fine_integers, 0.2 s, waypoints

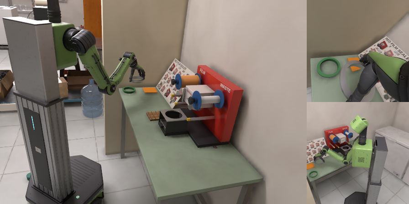R 584 -190 156, 2 -1 -100, 99 -11 2, 96, tips 16 -21 119, 21 112 121, 4 113 123, -12 110 120. Base. Camera -813 -1036 775, 80 39 -44, 47 -88 8
58413,-19025,15593,23188,20861,150,9600,1553,-2094,11855,2122,11250,12082,397,11269,12278,-1223,10954,12013,0,0,0

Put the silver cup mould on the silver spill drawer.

58401,-19040,15634,23179,20868,162,9600,1337,-581,12256,2104,9787,12536,394,10309,12469,-1154,10608,12115,1,0,-279
